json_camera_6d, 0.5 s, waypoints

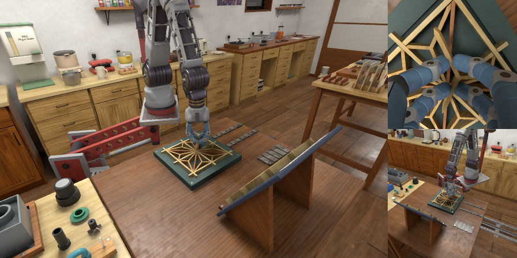R 19 38 855, 5 85 53, 100 -4 -3, 1, tips 18 -9 146, 18 8 146, -18 8 146, -18 -9 146. Base. Camera 1335, -2 -86 -50
{"arm": {"position": [0.019, 0.038, 0.855], "rotation": [-0.001, -0.527, 0.850, 0.999, -0.045, -0.027], "gripper": 0.001, "thumb": [0.018, -0.009, 0.146], "index": [0.018, 0.008, 0.146], "middle": [-0.018, 0.008, 0.146], "ring": [-0.018, -0.009, 0.146]}, "base": [0.000, 0.000, 0.000]}

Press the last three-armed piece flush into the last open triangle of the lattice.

{"arm": {"position": [0.037, 0.036, 0.883], "rotation": [0.093, -0.541, 0.836, 0.994, -0.001, -0.111], "gripper": 0.000, "thumb": [0.019, 0.004, 0.139], "index": [0.017, -0.011, 0.137], "middle": [-0.019, -0.009, 0.137], "ring": [-0.019, 0.009, 0.137]}, "base": [0.000, 0.000, 0.000]}
